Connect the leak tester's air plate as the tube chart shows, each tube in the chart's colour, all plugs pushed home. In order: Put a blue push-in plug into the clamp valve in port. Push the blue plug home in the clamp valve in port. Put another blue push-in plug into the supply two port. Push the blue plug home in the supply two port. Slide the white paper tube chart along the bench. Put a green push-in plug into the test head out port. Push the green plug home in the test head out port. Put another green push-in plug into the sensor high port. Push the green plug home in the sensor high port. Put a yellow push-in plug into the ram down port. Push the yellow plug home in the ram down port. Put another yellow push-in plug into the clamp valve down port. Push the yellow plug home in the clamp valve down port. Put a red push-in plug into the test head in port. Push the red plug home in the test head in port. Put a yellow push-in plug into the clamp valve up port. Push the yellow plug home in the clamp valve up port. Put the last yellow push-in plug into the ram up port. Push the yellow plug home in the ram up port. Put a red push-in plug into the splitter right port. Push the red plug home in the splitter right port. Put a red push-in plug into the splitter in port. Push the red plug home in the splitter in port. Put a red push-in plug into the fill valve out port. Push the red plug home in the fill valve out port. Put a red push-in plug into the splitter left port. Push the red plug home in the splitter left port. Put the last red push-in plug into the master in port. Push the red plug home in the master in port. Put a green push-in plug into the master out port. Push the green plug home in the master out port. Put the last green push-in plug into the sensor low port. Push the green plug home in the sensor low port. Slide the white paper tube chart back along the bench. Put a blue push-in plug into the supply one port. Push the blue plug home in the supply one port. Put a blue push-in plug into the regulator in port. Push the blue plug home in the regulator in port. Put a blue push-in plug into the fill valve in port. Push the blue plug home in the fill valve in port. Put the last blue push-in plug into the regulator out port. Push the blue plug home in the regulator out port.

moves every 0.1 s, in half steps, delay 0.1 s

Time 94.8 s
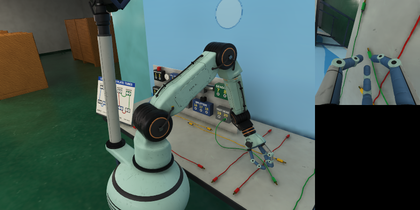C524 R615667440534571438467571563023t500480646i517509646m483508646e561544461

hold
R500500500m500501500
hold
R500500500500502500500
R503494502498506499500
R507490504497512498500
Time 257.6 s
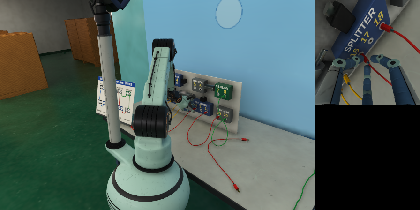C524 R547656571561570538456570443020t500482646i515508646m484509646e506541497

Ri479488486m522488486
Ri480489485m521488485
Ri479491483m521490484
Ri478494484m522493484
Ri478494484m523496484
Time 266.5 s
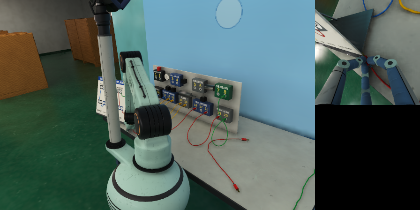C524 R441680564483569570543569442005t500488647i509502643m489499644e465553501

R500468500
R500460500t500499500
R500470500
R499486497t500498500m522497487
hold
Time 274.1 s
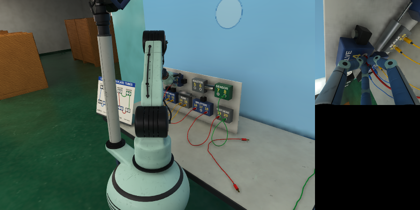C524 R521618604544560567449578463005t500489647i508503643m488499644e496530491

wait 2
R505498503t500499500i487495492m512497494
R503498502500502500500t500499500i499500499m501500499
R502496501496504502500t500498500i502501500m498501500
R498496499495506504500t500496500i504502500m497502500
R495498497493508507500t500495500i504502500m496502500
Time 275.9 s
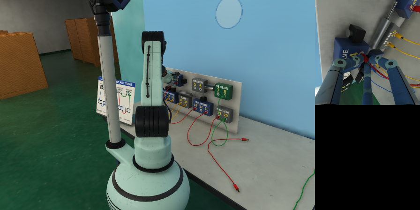C524 R519619602544569557439570462010t500481647i509504645m490505646e494531491

Ri478492484m522492484
Ri478494484m523494484
Rt500501499
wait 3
R505498503
R509502508
R515502514
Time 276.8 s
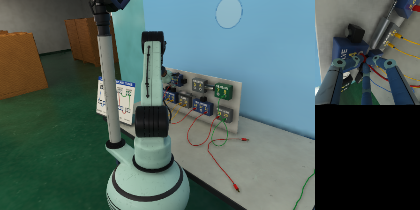C524 R518619602544570557439570462008t500481646i507501642m491501643e494531491

R521502519
R525502521
R525502521
R523502520
R516498513
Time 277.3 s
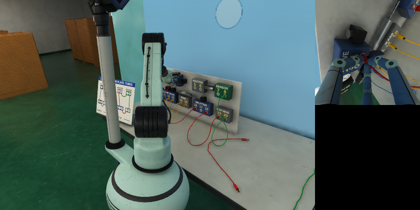C524 R520619604544570556439570461009t500481646i508504641m491505643e495533493

R507500504
R498502496
R498502496
hold
hold
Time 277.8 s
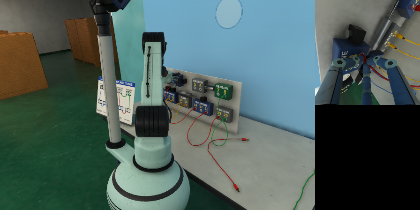C524 R520620603544570557439570462008t500481646i507502641m491503643e495532492

hold
R499494497t500496500i515512506m487511504
R497490493t500495500i518514507m485513504
R492486487i519515506m484514503
R487478484t500499500i507505502m493505501
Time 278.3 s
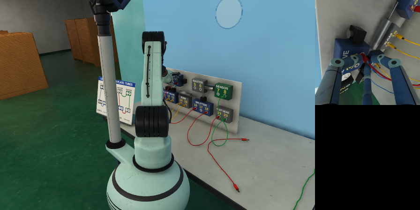C524 R519618602544569557439570462029t500477646i519512647m481511646e495531492

R485466478497496498500i499499499m501499500
R489450476496492492500i496496499
R504430479493486486500m503497500
R520416487489484481500
R542412499485484478500
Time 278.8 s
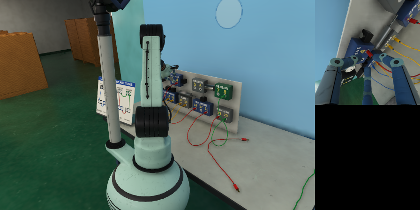C524 R517607597545568557446572456032t500477646i521512647m479513647e494524484

R557416511484486477500
R569428522484488477500
R577440529485488478500
R581454534485488478500
R586462537485490478500
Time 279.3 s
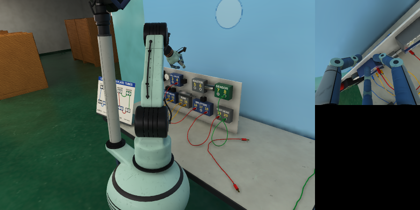C524 R535585602551567554469573439031t500477646i520511647m480511647e498522482

R588472541486490481500
R587480543489490483500
R579490540491490485500
R567496532492490487500
R547500524492492490500
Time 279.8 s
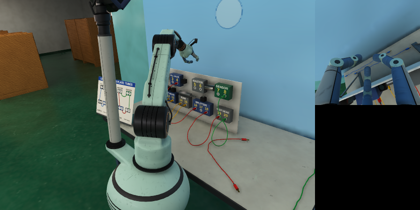C524 R557580612556565551487568428031t500477646i520511647m480511647e507536493

R527500513496494492500
R511500505
R503498502
R500500500500500500500
hold
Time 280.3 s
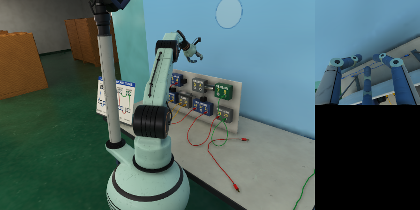C524 R563579615557564551492567426031t500477646i520511647m480511647e510542497

R500500500
R500498500t500503500i497499500m503499500
R500494493502504504500t500507498i490495496m510494496
R498492482504510508500t500503500i497499500m502499500
R495492456504516512500t500509496i488493494m512493494
R493498433502522516500t500499501i503501502m497502502
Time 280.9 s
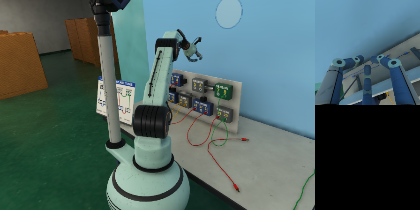C524 R563579613557565550488567427019t500481645i514509645m486508645e510540496

R492504414500526519500i504502502m496502502
R494514403498530521500
R496520397500532519500t500498501
R496524397499532516500
R496526397497532515500
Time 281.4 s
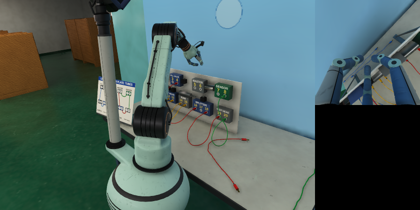C524 R561581590557573537460564435023t500481646i517510647m483510647e508523482

R498528398497532515500
R500532402498532513500
R501534400498532513500
R503536401498532511500
R503536401497534508500
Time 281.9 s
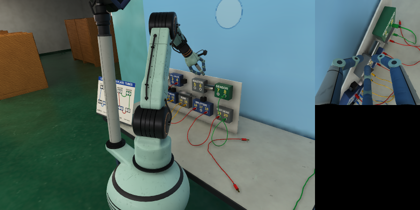C524 R561590559555581519433557452023t500480647i517510647m483510647e507513468

R504540402497536508500
R505542405497534508500
R505544405497534508500
R507542406497536505500
R508544407495536504500
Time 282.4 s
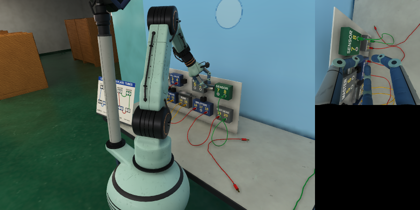C524 R562601532553585501418552475023t500480647i517510647m483510647e507508458

R508548407495536504500
R510550408496538502500
R512550410494538501500
R511550414494538501500
R511552414493538500500
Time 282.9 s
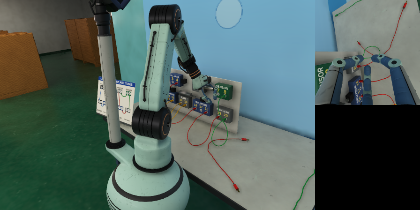C524 R565614507548585480413550503023t500480647i517510647m483510647e509507456

R512552417493538500500
R512552419493536500500
R513552422491536499500
R513552425491536499500
R516552429492536497500
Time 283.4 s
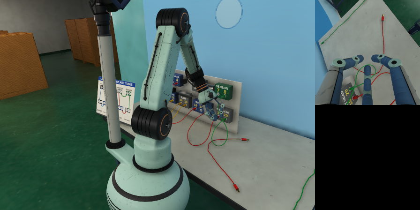C524 R568628484538583459419552529023t500480647i517510647m483510647e516510459

R516552429492536497500
R514554431491536496500
R516554432491538496500
R517554434492536495500
R517554434492536495500
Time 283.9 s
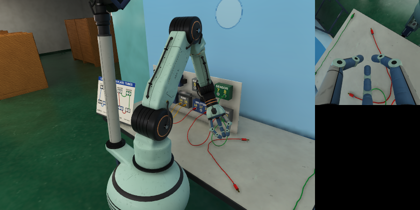C524 R572641467525578443433556548023t500480647i517510647m483510647e528518465

R517556434492536495500
R517558437492536495500
R518558440493536493500
R518560440494534491500
R514554449494530491500
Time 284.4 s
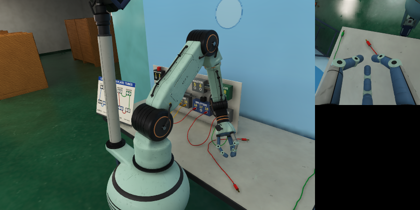C524 R577658447506572431458564564023t500480647i517510647m483510647e545531468

R510546459496526492500
R509534472496518495500
R503524481496512495500
R501512491
R499504497
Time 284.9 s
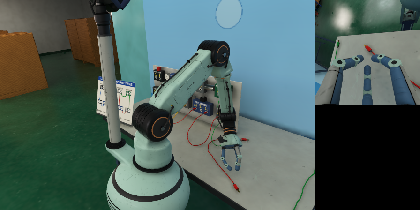C524 R579668439497569428474569567023t500480647i517510647m483510647e556542467

hold
hold
R498516482
R494534462
R495544453500502500500
R495544453
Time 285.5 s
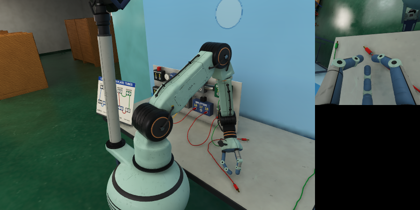C524 R578672434497569428474569567023t500480647i517510647m483510647e559545466

R495536461
R496524473
R497512486
R499506494m497505502
Rm496507503
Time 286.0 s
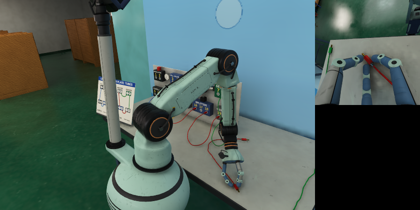C524 R577679426496569428475570567020t500480647i517510647m486504644e564551463

Rm495509503
Rt500508500i491495500m502502502
Ri478488487
Ri478488486m518493491
Ri479489485m522492485
Ri479492484
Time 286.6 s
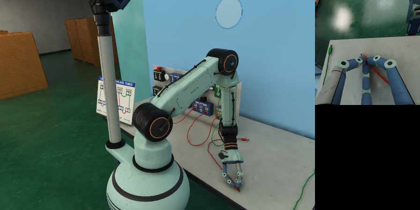C524 R577680426497569428475569568007t500487647i508503643m487503645e564551463

Rt500502500i477494484
Rt500504499m521496487
Rt500506498m521497487
Rt500507497
Rt500507496
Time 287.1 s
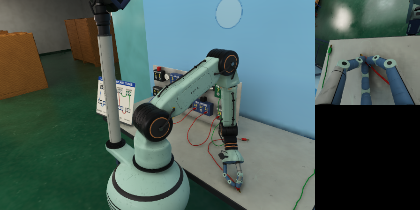C524 R577680425496569428475569567006t500487647i508501643m488500643e564551463

hold
hold
hold
R500490500
R500480500
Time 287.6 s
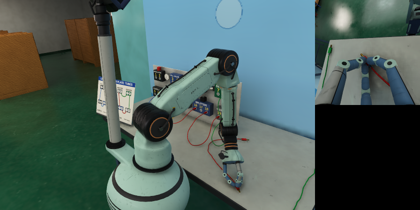C524 R577680425496569428475569567005t500489646i508502643m487500644e564551463

R500468500
R500462500
R500474500
hold
hold
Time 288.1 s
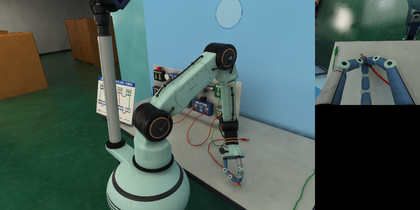C524 R577673426496569428475569568005t500489646i508502643m487500644e561544461

R500500500
R500496500
R501478498501500498500
R503458492503502495500
R508438477505506492500
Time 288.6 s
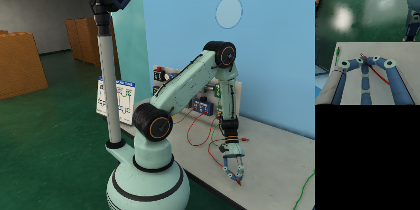C524 R577669425497570428476569568005t500489646i508502643m487500644e560543461

R516428461505510489500
R527428441504516486500
R535434425504522486500
R540442414503526485500
R542450410503526485500
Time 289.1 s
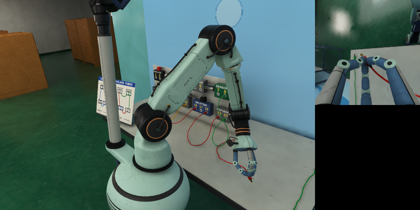C524 R584651411495574433494567574005t500489646i508502643m487500644e554526445

R545452410501524484500
R548452409501522484500
R547450414501520484500
R548446416501520484500
R547436425500516481500
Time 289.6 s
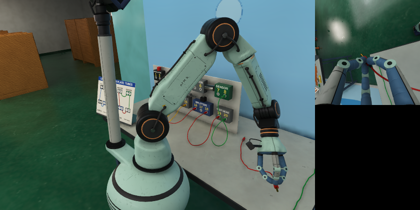C524 R596638387492577436520564574005t500489646i508502643m487500644e551520428

R540430443502510482500
R519426489503498488500
R495432537503486495500
R472454572505476503500
R457474591506472509500
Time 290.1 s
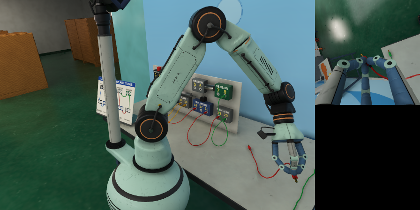C524 R602622381499579439527559576005t500489646i508502643m487500644e540512423

R452490595507470514500
R450496594506466516500
R450500591506466516500
R450502587506466516500
R453504582505464518500
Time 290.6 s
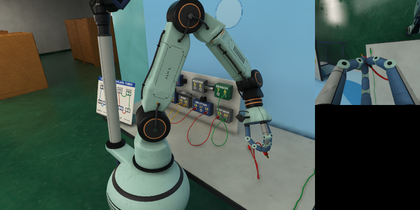C524 R589618409508583445494556583005t500489646i508502643m487500644e524505430

R454506577503464517500
R455506576503464514500
R456506571501464513500
R458506568500462512500
R460506565501462510500
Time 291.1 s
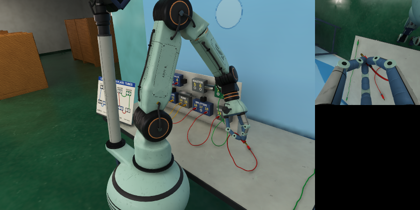C524 R576619428515585449460552575005t500489646i507502643m487500644e515502433

R462506561501462510500
R462506559499462509500
R464506555497464508500
R465506553496462507500
R467506550497462505500
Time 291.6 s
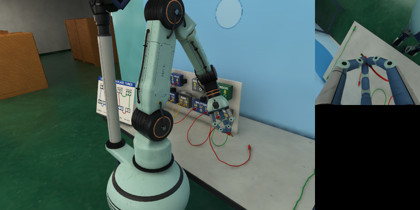C524 R566620445526585455432550555005t500489646i507502643m487500644e509501434

R469506551497462505500
R467506550495462504500
R467506550495462504500
R470506550496464502500
R471506548496464499500
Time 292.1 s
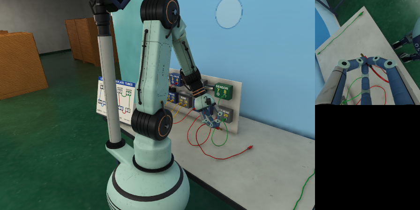C524 R558622458538584462416549525005t500489646i507502643m487500644e505500436

R469506547496462499500
R470506550496462499500
R469508551496462499500
R470508552496462499500
R472508551494462498500
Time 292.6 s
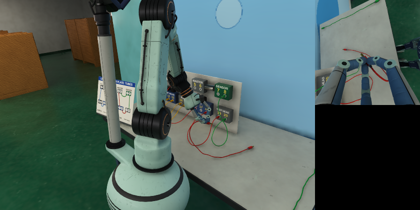C524 R550623472551582474414551492005t500489646i507502643m487500644e503501440

R470508552495462497500
R470510557498462496500
R470512560498462496500
R471512562498462496500
R472512568499462494500
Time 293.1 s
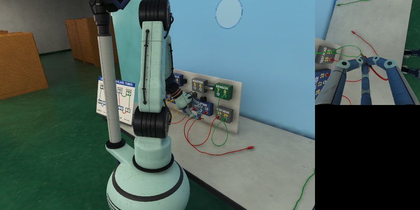C524 R542626488561579490425553460005t500490646i507502643m487500644e501502447

R472514575499462494500
R473518585500462493500
R476522594502464494500
R482524601503468495500
R492526603504472493500
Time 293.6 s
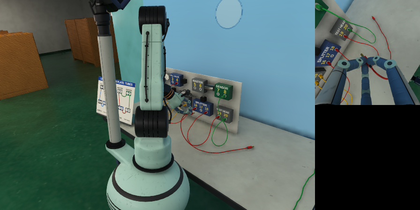C524 R535631511565575511446556438005t500490646i507502643m487500644e498507459

R501528604504476493500
R511534603505482496500
R521538600507488497500
R531544595507492497500
R540546588505494496500
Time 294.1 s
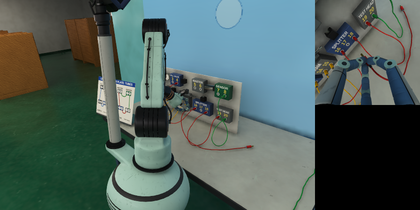C524 R537640539565572525460561431005t500490646i507502643m487500644e498518477

R545550580505498496500
R549552571505500496500
R546548554504502498500
R538538537
R525524521503502499500
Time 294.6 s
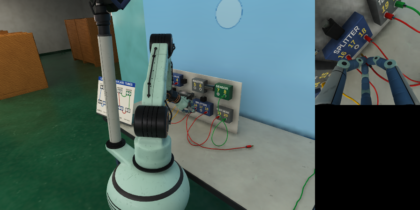C524 R548653558567569527462563433005t500490646i507502643m487500644e504535493

R513512509
R507504504
R503502502
hold
hold
hold
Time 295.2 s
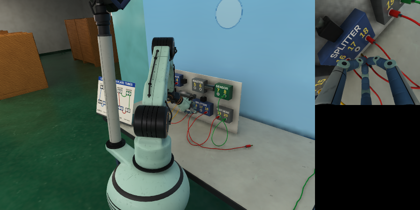C524 R551656560567569527462564434005t500490646i507502643m487500644e506539496

hold
R511498502502492497500
R520498506506486494500
R522500510505490496500
R518500512
R513500513
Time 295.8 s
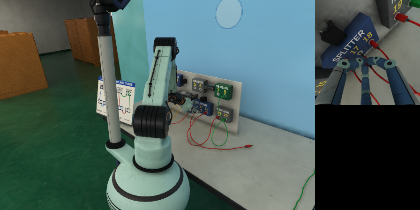C524 R554655561567566534468567433005t500490646i507502643m487500644e508539496

R511498512
R512498510
R512498510
hold
Rt500495503
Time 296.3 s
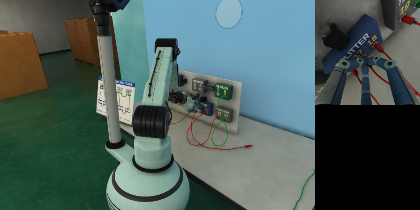C524 R557655564567566534468567433004t500491645i507503643m487501644e509540496

Rt500492504
Rt500491505
Rt500496502i483494489m517497491
Rt500503499i494498497m506499498
Rt500505497i501501500m499501500
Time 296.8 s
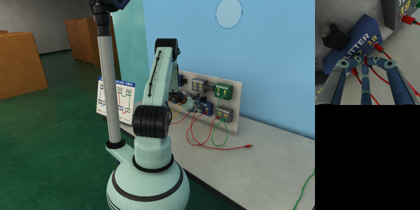C524 R557655564567566534468567433010t500483650i507503643m487500644e509540496

R501498503t500501497i503502500m497502500
R497498501500504500500t500498499i504502500m497502500
R492500495500506500500
R488504492500506500500t500496500i502501501m500502501
R490506493500506500500i503502503m501504502
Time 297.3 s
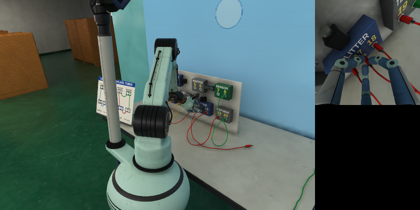C524 R556655564568566532466567434014t500484647i511505643m483503644e509540496

R493506496i504503503m501505502
R497504498498502499500i504503502
Rm500503501
Ri502501501
hold
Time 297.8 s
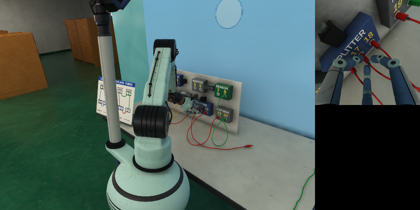C524 R555656563569566530464567434019t500481647i515509646m485508646e507541497

Ri490494499m509496500
Ri479488486m521488486
Ri479488486m521488486
Ri479489484m521488484
Ri479492484m522492484
Ri478494484m523494484
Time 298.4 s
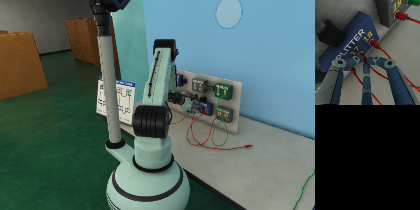C524 R555656563569566529464566434008t500481647i508502642m491502643e507541497

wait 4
R504500505
R507502507
R516502513
R522504517
R523502520502500501500
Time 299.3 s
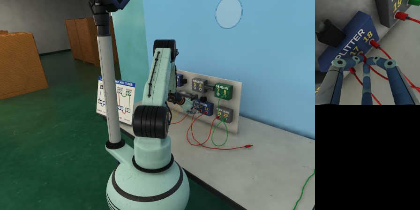C524 R555657563569566529464566434008t500481647i507502641m491503643e508542498

R523500520
R516498515
R512498515
R503500507
R495500497
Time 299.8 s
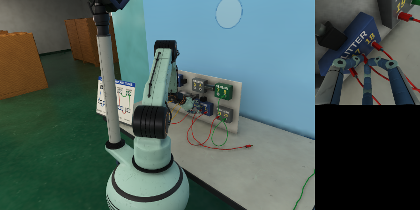C524 R557657564568567529464566435009t500481647i507506641m491506644e509543498

R496500495
hold
hold
hold
hold
